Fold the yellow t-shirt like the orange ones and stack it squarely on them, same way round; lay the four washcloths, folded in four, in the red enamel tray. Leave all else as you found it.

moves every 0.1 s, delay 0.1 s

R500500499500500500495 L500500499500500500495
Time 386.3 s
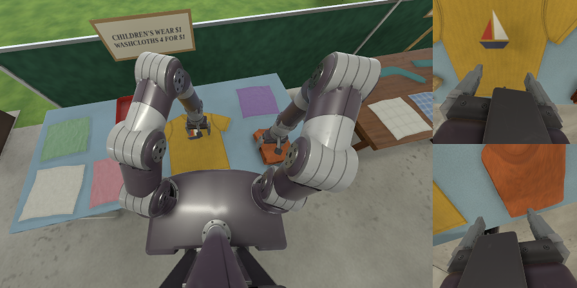C566 R567680324500600499600500504094e560556304 L477685347500600500600500504094e469565317

R493500498500504500500 L506500506500504500500
R482500495500511500496 L515501516501511499496
R475501493500515500500 L520502522502516498500
R474502493500517500495 L521502524502517498495
R474503493501517501500 L521502523502517499500
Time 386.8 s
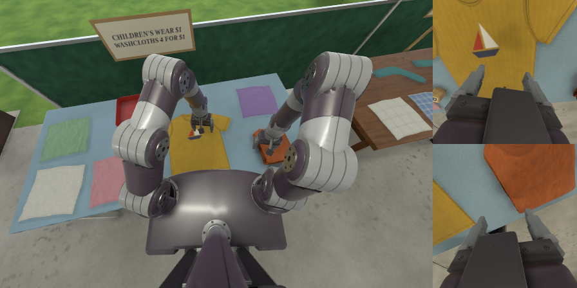C566 R559680322500600499599500487080e556556304 L484685354502600501599499487080e472568319

R475503493501517501496 L520503522502516499496
R475503493500517501500 L519504521502516498500
R476504494500517500495 L518505520502517498495
R476504494500516500500 L517505519502517498500
R477505494500516501496e484504498 L517505519502516498496e503508505
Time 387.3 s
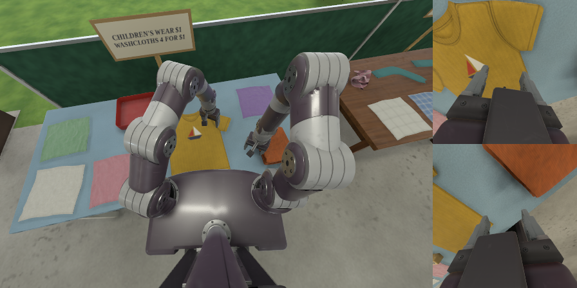C566 R547682319500600500590500457071e548556305 L494687366504600503590497457071e476575323

R478506493500517501500e485505496 L516506518502516498500e506515508
R479505494500517500495 L515507517502517498495e505518507
R479505495500517500500e486506491 L514508516502517498500e502510504
R480506495500517500496 L513508515502516498496
R481507494500516501500e488509489 L513508513502516499500e503510505
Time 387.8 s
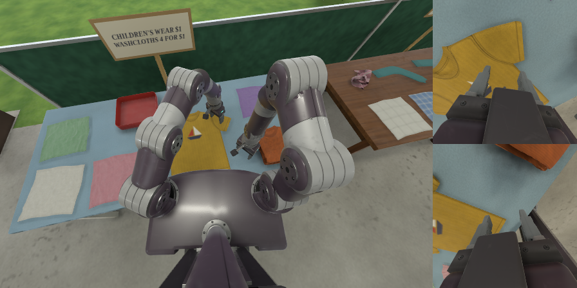C566 R536684316500600500573500432058e539558304 L502690375509600504573496432058e480582327

R481508495500516501495 L512508513502516499495
R482508495500517500500 L511509513502517498500
R483508495500517500496 L510509512502517498496
R483509496500516500500 L509509511502516498500
R484509495500515500497 L509509509502514498497
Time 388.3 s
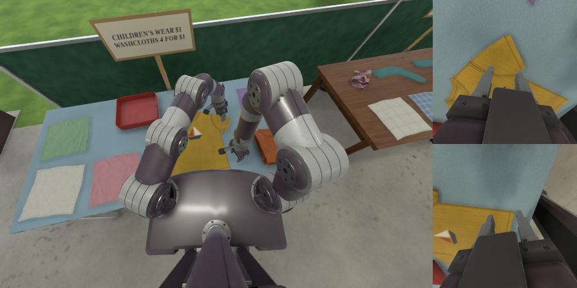C566 R527689313500600500549500413049e531562305 L508695382512599503548497413049e482592331

R485511496501512500500 L508510508502512499500
R486516497501509501497 L507512508502509499497
R487521497500508501500 L507515508502508499500
R488524496500507501497 L506516507502507498497
R488527496500507500500 L505517505502507498500
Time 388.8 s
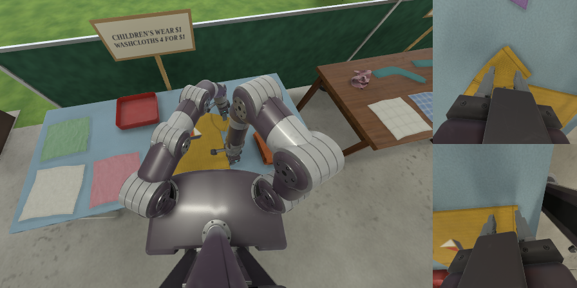C566 R519698312500600500530500405040e524570305 L512702387515599503530499405040e483603333

R489528497500507500500 L504518505502507499500
R492522498500505501500 L503514503502505499500
Re505511489 L502507501e498511497
R499501499
hold
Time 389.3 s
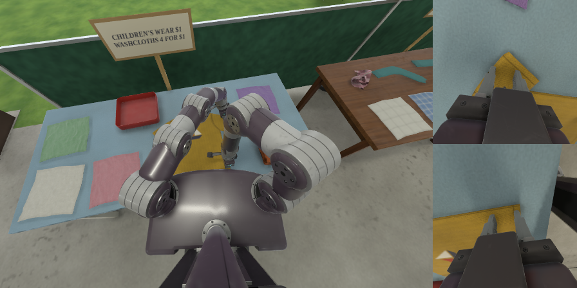C566 R516708310500600500522500403040e521582303 L514708389517598504522500402040e483613333

hold
hold
R500502499 L500501499
R500505499 L500503499
R500506499 L500505499
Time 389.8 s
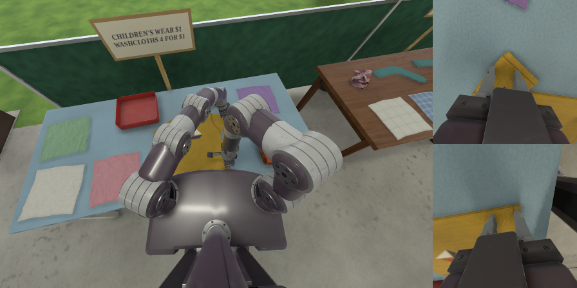C566 R515709310500600500522500403040e521582302 L514708389517598504522500403040e483614333

R500506499 L500505499
R500506499 L500505498
R500506498 L500505498
R500505499 L500505498
R500505499 L501505499
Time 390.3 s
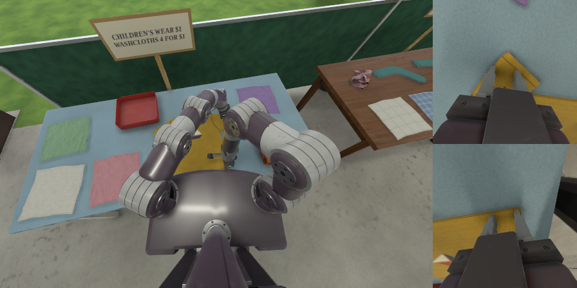C566 R516712310500600500523500403040e521585302 L514711388517598504522500403040e483616333

hold
L500501499
hold
hold
R500502500500500500492 L500501498500500500492
R500502501500500500490 L500502498500500500490
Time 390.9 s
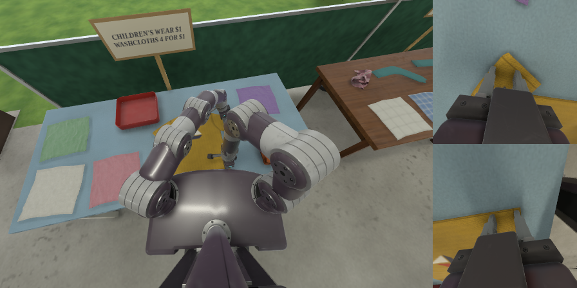C566 R516713310500600500523500403040e521586302 L514712388517598504522500403040e483617333

R499502502501500500492 L500502498500500500496
R499502502501500500491 L500501498500500500491
R499502503500500500496
R500502503500500500497 L501502498500500500497
R500502502
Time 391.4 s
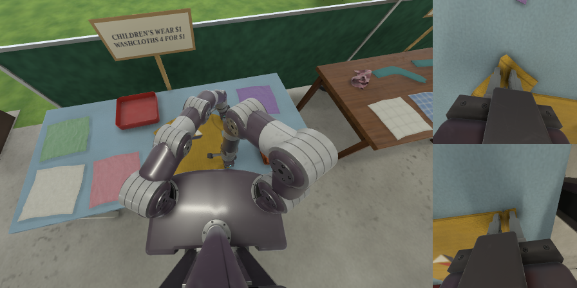C566 R515713311500600500523500403022e521586303 L514712388517598504522500403021e483616333

R500502502501500500492 L500501498500500500493
R499502502 L500501498
R499502502500500500494 L501502498500500500494
R499502504500500500494 L501502497500500500494
R499502504 L501502496
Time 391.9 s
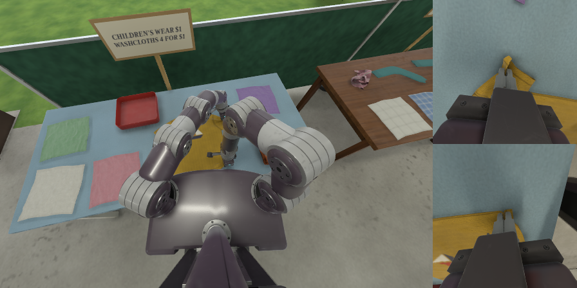C566 R515713312500600500523500403005e520586304 L515712387517598504523500403004e484616332

R500502502
hold
R500502500501500500490
hold
hold
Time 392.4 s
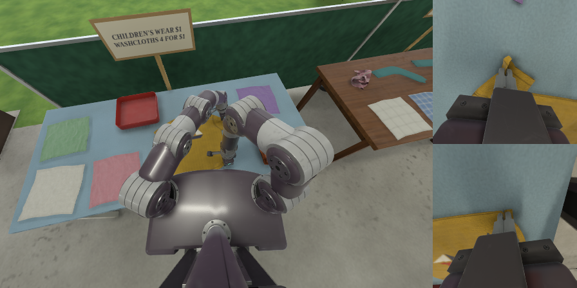C566 R515713313500600500523500403004e520586305 L515712386517598504522500403004e484615332

hold
hold
R501494501500499500500 L498492500500499499500
R502486502500498500500 L496482500501497499500
R502482502500497500500 L494475500501496499500
R502480503500496499500 L493475500501496499500
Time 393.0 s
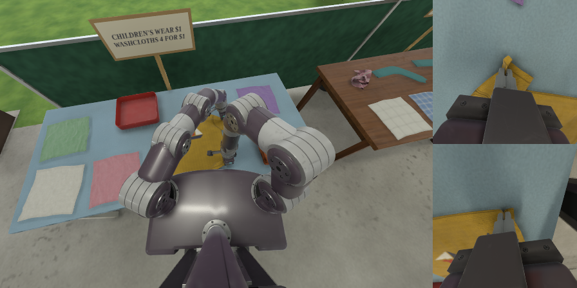C566 R515710314500600500524500403004e521583305 L514709386517598505524501403004e483610332

R503480504500496499500 L491475500501496499500
R503480505500496499500 L490475501501496499500
R503480505500494500500 L488474500502495499500
R503479506500492500500 L486473501503492500500
R504479507500491499500e501478509 L482473500504491501500e496485497
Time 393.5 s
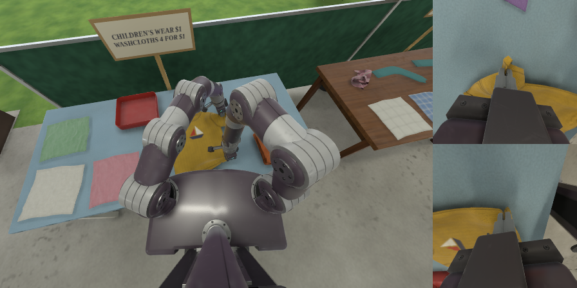C566 R517699316500600500532500405004e523573305 L509695386519598510532503405004e480595331

R504478509500491499500 L479472500504490501500
R504478511500490500500 L475471500505490500500
R505477511500490500500 L472472500504490501500
R505476512500490500500 L471471501504489501500
R505476514500490499500 L470471501504489501500
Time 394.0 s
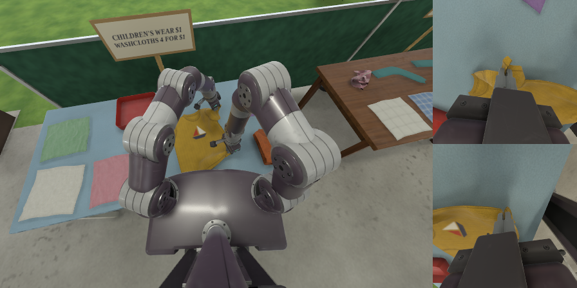C566 R519687322500600500548500412004e526562306 L497681387516597520548510413004e473580325

R504476515500490499500 L470471502504490501500
R504476516500490499500 L471471502504490501500
R504476516500490500500 L474471502504489502500
R504476517500490500500 L476470503505489501500
R503475518502490499500 L479470504505490500500
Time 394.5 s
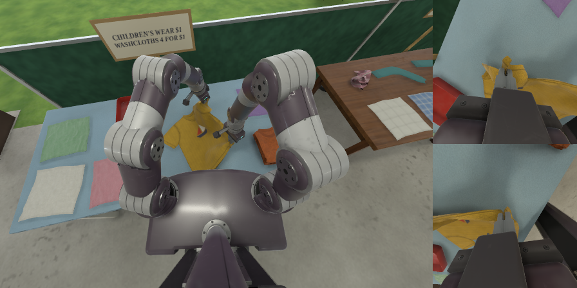C566 R521674330500600500563500423004e532554302 L482665388510595530564517425004e466567318

R503474519504490499500 L481470504504490498500
R503474519505489499500 L482469503504490497500
R502473522506489499500 L483468503505491496500
R502471524506490499500 L483468504505491496500
R502470526506490499500 L483467505505490496500
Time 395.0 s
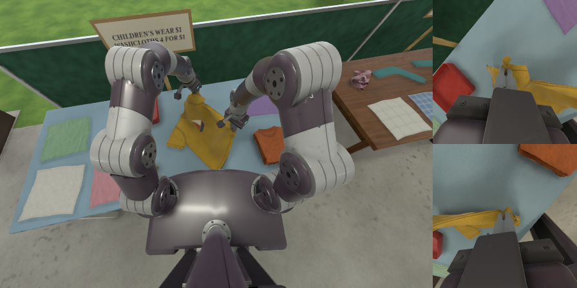C566 R522660341500600507577504436004e536548297 L472649390507591540577520440004e460557310

R501471527505489499500 L484468504505490496500
R501471528505489499500 L485468504505490496500
R501472529506490500500 L485468505505490496500
R500472529506490500500 L486468505505491496500
R500473530506489499500 L487470505505491496500
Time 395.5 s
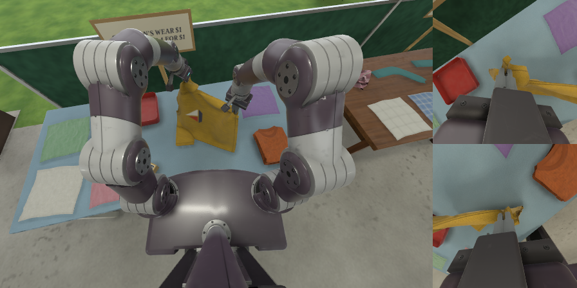C566 R523645356499599516588509453004e538544295 L463631393506586550588519457004e456550303

R500474531506489499500 L487471506505490496500
R499476531506490499500 L488473506504490496500
R498477530506490499500 L489475507505490496500
R498478530507490500500 L490477507505490496500
R497481529507490500500 L492480507505491496500
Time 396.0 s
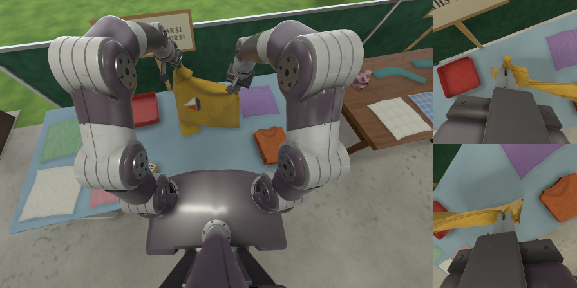C566 R523631373496597526595511472004e539544298 L457616396503581558596514475004e454545298

R497483530508491498500 L493481508505492496500
R496484530510492497500 L493482508505493496500
R496485529512493497500 L493483508505494495500
R495484530512493498500 L493484508505494495500
R495484530512493498500 L493485508505494495500
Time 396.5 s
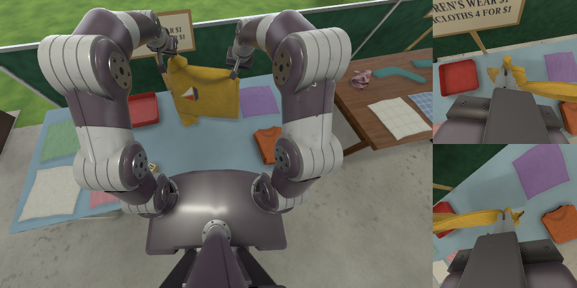C566 R521622389494592539599511489004e538546302 L453606401501576565599508490004e453544296

R496486531512493497500 L493485509505494495500
R495487531512493497500 L494486509505494495500
R495487532511492497500 L494487510505493495500
R495488532511492498500 L494488510505493495500
R494489533512493498500 L495488510505494495500
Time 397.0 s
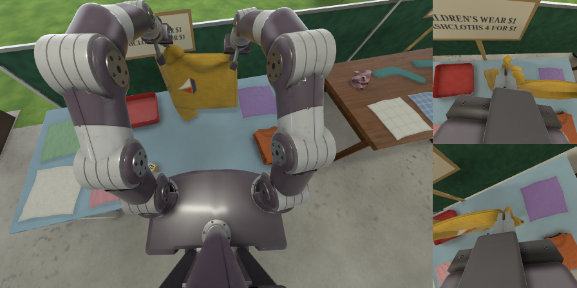C566 R518614406492583556600507504004e537549308 L449599406500570572600499502004e452544297

R494490533512493498500 L495489510505494495500
R493490533512493497500 L495490510505494495500
R493492533512493497500 L496492511505494495500
R493494531511494498500 L497494510505494495500
R496496519508496499500 L499496506
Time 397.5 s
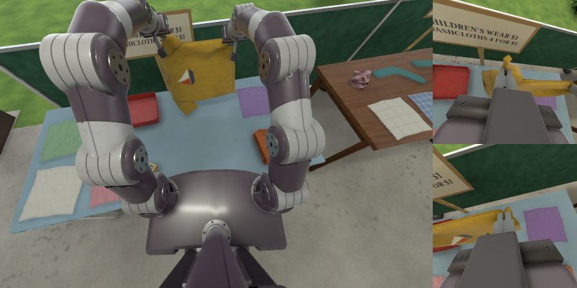C566 R515609425487570570598500518004e536557317 L446593412498563577599489512004e451545299

hold
hold
hold
hold
hold
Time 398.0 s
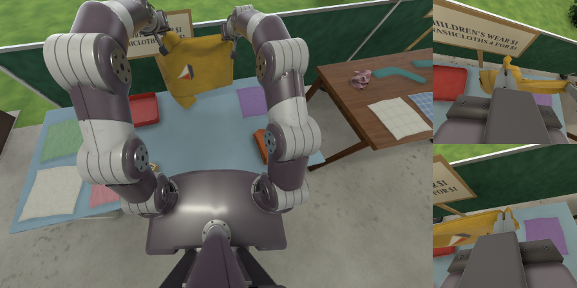C566 R514608430486565574598498521004e536559320 L446592414497561579598486515004e451546300

hold
hold
hold
hold
hold
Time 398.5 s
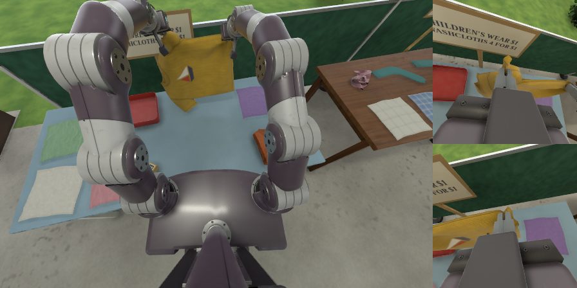C566 R514609430486566574598498521004e536559320 L446592414497561579598486515004e451546300

hold
hold
hold
hold
hold
